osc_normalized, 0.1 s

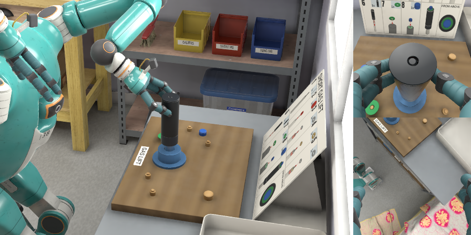R 272 -343 440, 37 24 -90, 75 -65 13, 126, tips 0 -75 146, 12 74 147, -12 74 147. L 497 11 208, 78 1 -63, 0 -100 -1, 42, tips 0 30 145, 12 -29 146, -12 -30 146. Base. Camera 760 -1385 1040, -14 84 -52, 98 18 2

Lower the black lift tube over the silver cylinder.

[0.000, 0.000, 0.000, 0.000, 0.000, 0.000, -1.00, 0.000, 0.000, 0.000, 0.000, 0.000, 0.000, 0.000, 0.000, 0.000, 0.000, 0.000, -0.026, 0.000, 0.000, 0.000, 0.56, 0.000, 0.000, 0.000, 0.000, 0.000, 0.000, 0.000, 0.000, 0.000, 0.000, 0.000, 0.000]
